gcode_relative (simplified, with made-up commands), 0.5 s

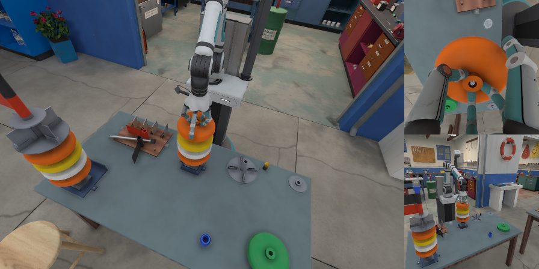R 454 78 350, -1 -1 -100, -46 89 0, 34, tips 0 -24 145, 90 -29 145, 15 21 145, -14 20 145, -89 -29 145. Base. Camera 1009 274 913, -65 -19 -74, -37 93 8

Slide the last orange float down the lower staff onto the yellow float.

G91 G1 X0.1 Y0.0 Z-12.9 A0.0 B0.0 C0.0 S19.0
M100 (thumb) 0.0 -5.5 3.2
M100 (middle) 3.9 4.9 3.0
M100 (ring) -4.1 3.3 2.5
